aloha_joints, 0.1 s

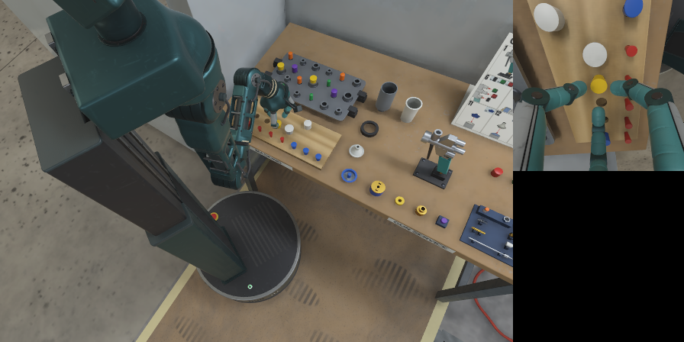R joints -44 -7 128 -31 -94 -137, 319 154 55, 0 0 -100, -99 15 0, 35, tips 0 -26 152, 22 13 153, -23 13 153. Torso joints 680. Base. Camera 44 -425 981, 11 43 -90, 86 -49 -13
[-0.773, -0.119, 2.243, -0.544, -1.641, -2.388, 0.24, 0.000, -0.026, 0.152, 0.022, 0.013, 0.153, -0.023, 0.013, 0.153, 0.680, 0.000, 0.000, 0.000]

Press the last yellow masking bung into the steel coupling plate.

[-0.773, -0.143, 2.181, -0.542, -1.568, -2.344, 0.23, 0.000, -0.026, 0.152, 0.023, 0.013, 0.152, -0.022, 0.013, 0.152, 0.680, 0.000, 0.000, 0.000]
